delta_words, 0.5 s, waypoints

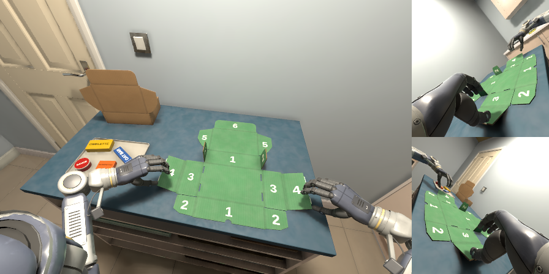R 328 528 252, -45 77 45, -55 -64 54, 49, tips 15 15 124, 21 79 125, 4 79 125, -12 80 122, -27 82 109. L -156 526 333, 58 76 29, -69 65 -32, 50, tips 15 -14 125, 21 -79 126, 4 -79 125, -12 -80 122, -27 -82 109. Base. Head 12 45. Camera 1465, 0 71 71, 100 0 0

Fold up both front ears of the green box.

R left 60 down 19 near 7 tipaway 0 open 1t500500500i500499499r500500500l500500500 L right 55 down 20 near 27 tipnear 1 close 1t500500500i500500500m500500501r500500500l500500500
